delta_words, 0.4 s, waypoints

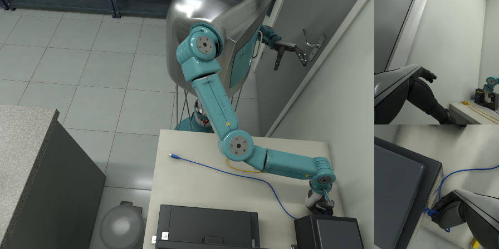R 527 881 146, 78 43 -45, -46 89 5, 4, tips 18 51 119, 22 72 127, 4 69 125. L 483 804 768, -3 30 -95, -84 51 19, 96, tips 15 12 123, 21 -106 124, 4 -106 125. Base. Camera 936, 2 87 49, 100 -3 0

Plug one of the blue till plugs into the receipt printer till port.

R up 1 tipaway 0 close 4t506532475i499485498m500493498 L right 0 B500500500
